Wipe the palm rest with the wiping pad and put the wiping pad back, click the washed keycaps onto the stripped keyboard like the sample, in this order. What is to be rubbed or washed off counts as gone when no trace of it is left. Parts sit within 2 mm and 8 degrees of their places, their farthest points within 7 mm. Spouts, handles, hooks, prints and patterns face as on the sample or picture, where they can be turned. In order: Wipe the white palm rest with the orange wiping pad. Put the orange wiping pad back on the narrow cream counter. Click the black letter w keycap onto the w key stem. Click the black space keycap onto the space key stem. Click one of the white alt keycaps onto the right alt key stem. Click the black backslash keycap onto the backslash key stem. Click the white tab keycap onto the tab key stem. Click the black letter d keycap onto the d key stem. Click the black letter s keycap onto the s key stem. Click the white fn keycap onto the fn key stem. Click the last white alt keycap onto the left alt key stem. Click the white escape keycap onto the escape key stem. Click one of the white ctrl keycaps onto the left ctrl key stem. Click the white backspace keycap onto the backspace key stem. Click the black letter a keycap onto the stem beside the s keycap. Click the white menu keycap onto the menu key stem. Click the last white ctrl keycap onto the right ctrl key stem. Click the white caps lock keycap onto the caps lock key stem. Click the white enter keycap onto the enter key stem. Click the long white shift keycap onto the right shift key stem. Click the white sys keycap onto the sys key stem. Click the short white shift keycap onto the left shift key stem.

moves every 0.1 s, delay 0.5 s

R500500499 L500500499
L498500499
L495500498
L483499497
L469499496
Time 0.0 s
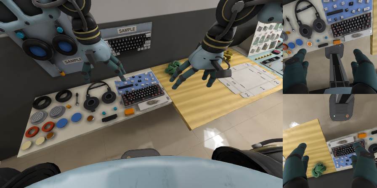C555 R547566313500600500400500492112t519434631i519566631m481566631r481434631e604502262 L466563317500600500600500508111t519566631i519434631m481434631r481566631e400520280

R499499498 L452499495
L438500494
L434500493
L438500494
L452500495e479512473
L468500496
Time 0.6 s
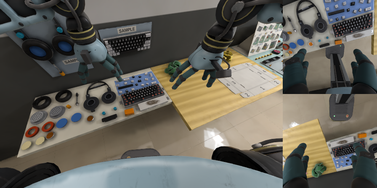C555 R547566313499600500400499492112t519434631i519566631m481566631r481434631e604502262 L460563317500600500600500508111t519566631i519434631m481434631r481566631e394523276

L483500497
L493499498
hold
hold
hold
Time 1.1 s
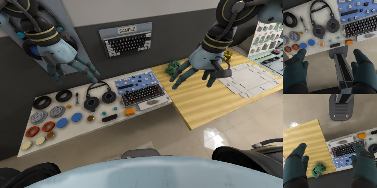C555 R547566313500600500400500492112t519434631i519566631m481566631r481434631e604502262 L437564315501600500600499508111t519566631i519434631m481434631r481566631e383529264

hold
hold
hold
L501499498
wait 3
B500500502
B501501511
B503501528
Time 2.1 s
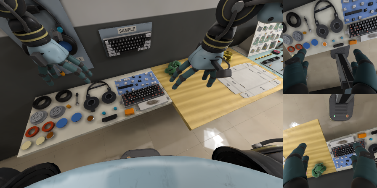C555 R547566313500600500400500492112t519434631i519566631m481566631r481434631e604502262 L434563315500600500600500508111t519566631i519434631m481434631r481566631e382529263

B505502545
B507503557
B508503561
B507503559
B505502551
B504502538
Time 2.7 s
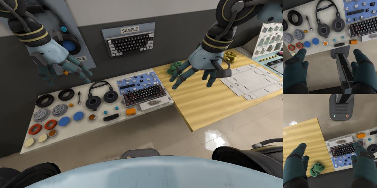C555 R547566313499600500400499492112t519434631i519566631m481566631r481434631e603502262 L434563315500600500600500508111t519566631i519434631m481434631r481566631e382529263

B502501520
hold
hold
hold
L500500499
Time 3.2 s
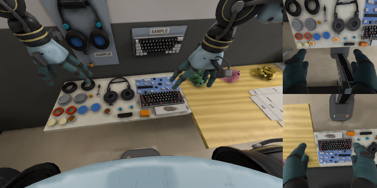C555 R547566312500600500400500492112t519434631i519566631m481566631r481434631e604501262 L434563314500600500600500508111t519566631i519434631m481434631r481566631e382529261

hold
hold
hold
hold
hold
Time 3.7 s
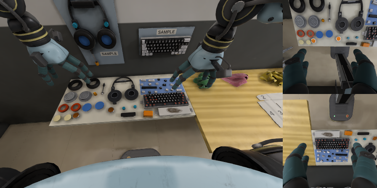C555 R547566313500600500400500492112t519434631i519566631m481566631r481434631e604502262 L434563315500600500600500508111t519566631i519434631m481434631r481566631e382529263

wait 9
R504499500500501500500
R512497501501503501500
R523496503502507502500
R535495503503510504500e523517479
R544497502503512506500e529526474
R550501500503513508500e534537471
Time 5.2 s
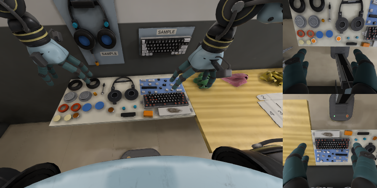C555 R547566313500600500400500492112t519434631i519566631m481566631r481434631e604502262 L434563315500600500600500508111t519566631i519434631m481434631r481566631e382530263

R549509498502513510500e536549473
R542518496500510512500e535560479
R528527495498506513500e531569490
R510534495496499513500e524575504
R490538497496492512500e516576520
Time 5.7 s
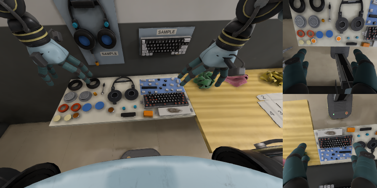C555 R559564314494600503400494504112t519434631i519566631m481566631r481434631e614510253 L434563315500600500600500508111t519566631i519434631m481434631r481566631e382530263

R470538500496485509500e505576536
R453534501497478505500e494569552
R442527501499473501500e482556563
R437519500502470495500e473538569
R438512498505469490500e467520569
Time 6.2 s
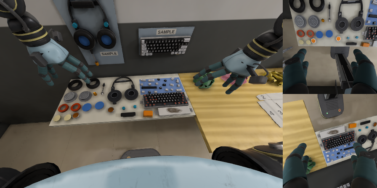C555 R571573313476597503404476514112t519434631i519566631m481566631r481434631e626538250 L434563315500600500600500508111t519566631i519434631m481434631r481566631e382530263

R444508496507471487500e463507564
R452505495509473485500e463495556
R462502495509477485500e464488547
R472501496508481487500e470487536
R482500497507486490500e476488525
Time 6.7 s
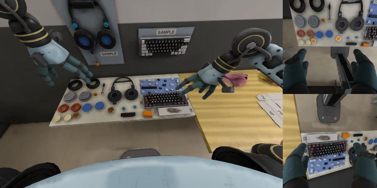C555 R554585314471596492405471487112t519434631i519566631m481566631r481434631e622558268 L434564315500600500600500508111t519566631i519434631m481434631r481566631e382530263

R489500498505491493500e486491515
hold
hold
hold
hold
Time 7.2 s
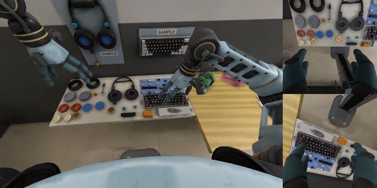C555 R535588312495600497414494450112t519434631i519566631m481566631r481434631e606556292 L434564314500600500600500508111t519566631i519434631m481434631r481566631e382530262

hold
hold
R501499498
hold
hold
hold
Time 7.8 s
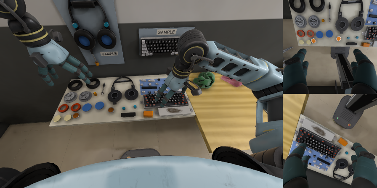C555 R533588312500600500417500445112t519434631i519566631m481566631r481434631e604555294 L434564315500600500600500508111t519566631i519434631m481434631r481566631e382530262

R499499499t500507500i500493500m500493500r500507500
R498499499500498500500t500512500i500488500m500488500r500512500e500495501
R495500498500494500500t500511500i500489500m500489500r500511500e497491503
R492500498500490500500t500511500i500489500m500489500r500511500e497490504
R488499498500486501500t500511500i500489500m500489500r500511500e494490506
R485499498500484501500t500511496i500489498m500489498r500511498e490489509
R484500497500482500500t500511489i500490492m500490492r500510492e488492510
R484500497500481500500t500516482i500488486m500488486r500512486
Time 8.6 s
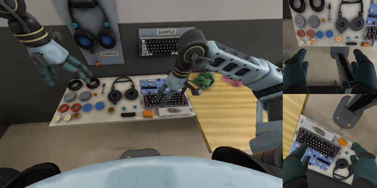C555 R533588312500600500417500444099t519443631i519558632m481558632r481442632e604553294 L434564315500600500600500508111t519566631i519434631m481434631r481566631e382530262

R484499497500481500500t500514484i500485483m500485483r500515483
R484499497500481500500t500508491i500487486m500487486r500513486
R484500496500482500500t500506498i500487495m500487495r500513495
R484502496500481501500t500502498i500497496m500497496r500503496
R485508496500481501500t500509496i500488495m500488495r500512495
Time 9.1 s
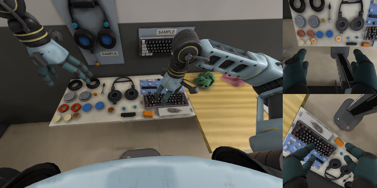C555 R528588312500600500431500428066t519460625i519542628m481542628r481458628e600550297 L434564315500600500600500508111t519566631i519434631m481434631r481566631e382530262

R485516496500481501500t500516489i500477485m500477485r500523485
R485529496501482500500t500502498i500496497m500496497r500504497
R485541497501482500500t500492503i500509502m500509502r500491502
R485550496501482500500
R486555496500481501500
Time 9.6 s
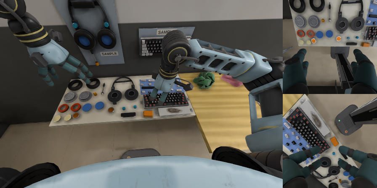C555 R522588311500600500450500413036t519474613i519526614m481526614r481474614e595550301 L434564314500600500600500508111t519566631i519434631m481434631r481566631e382530262

R487557496500482501500
R489556496500485501500
R492552497501489501500
R495546497501493500500i500501500m500501500
R498534498
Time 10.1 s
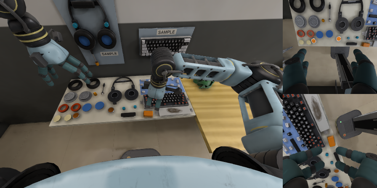C555 R515600310500600500474500403031t519475611i519522610m481522610r481478610e591556303 L434564314500600500600500508111t519566631i519434631m481434631r481566631e382530262

R500522498
hold
hold
hold
hold
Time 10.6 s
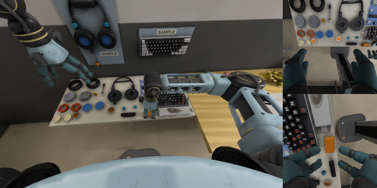C555 R511624309500600499494500400037t519473611i519527611m481527611r481474611e586567303 L434564314500600500600500508111t519566631i519434631m481434631r481566631e382530262

hold
Rt500504499i500495498m500495498r500505498
R501500500t500502499i500498499m500498499r500501499
Rt500505498i500493497m500493497r500507497
Rt500499500i500501500m500501500r500500499
R501501499500500501500t500499500r500498500
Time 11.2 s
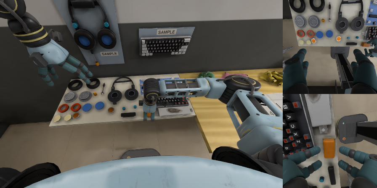C555 R511628309500600500495500400037t519473611i519527611m481527611r481474611e587568303 L434564314500600500600500508111t519566631i519434631m481434631r481566631e382530262

R501503499t500498500
R501508499
R501515500i500501500m500501500
R501520500
R501522499t500504499i500496499m500496499r500504499
R501518499i500496499m500496499
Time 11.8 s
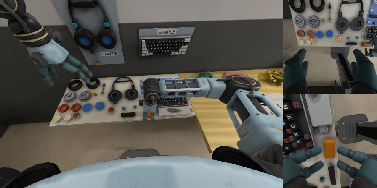C555 R511628309500600500495500400033t519475610i519524610m481524610r481476609e587568302 L434564314500600500600500508111t519566631i519434631m481434631r481566631e382530262

R500512499t500504499i500496499m500496499r500504499
R500506499i500497498m500497498r500503498
Rt500506496i500491494m500491494r500509495
R501502499t500510493i500485490m500485490r500514491
Rt500510493i500484490m500484490r500516490
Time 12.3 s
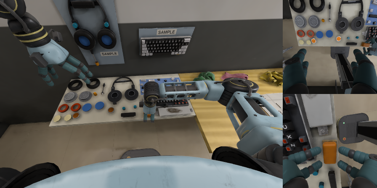C555 R511635309500600500495500400031t519477609i519524610m481524610r481476609e587571302 L434564314500600500600500508111t519566631i519434631m481434631r481566631e382530262

Rr500515491
Rm500485491
Rt500509495
hold
R501499499
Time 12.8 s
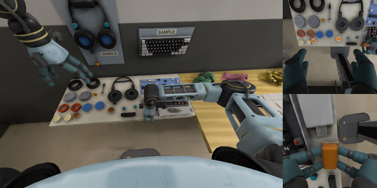C555 R511637309499600500495500400026t519479608i519522608m481521608r481479608e586572301 L434564315500600500600500508111t519566631i519434631m481434631r481566631e382530262

R501496499
R501488499e500492503
R501477499
R501471499
R502472500500499500500
R508478501500498500500
R519487504500496500500
R532494508500495500500
R544498511500493500500
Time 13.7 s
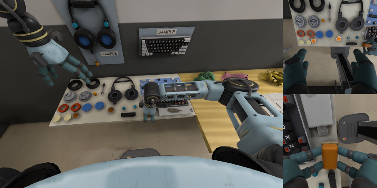C555 R511633309499600500495500400026t519479608i519521608m481521608r481479608e587570302 L434563314500600500600500508111t519566631i519434631m481434631r481566631e382530262

R547502512500492500500
R541506510500493500500
R530511507500495499500
R517515503500497499500
R508516501
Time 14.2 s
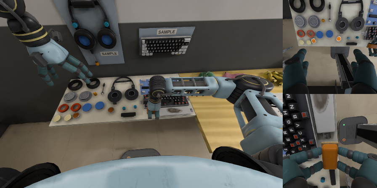C555 R517626311499600500499500400026t519479608i519521608m481521608r481479608e592565301 L434563314500600500600500508111t519566631i519434631m481434631r481566631e382530262

R502513500
hold
R500504499
hold
hold
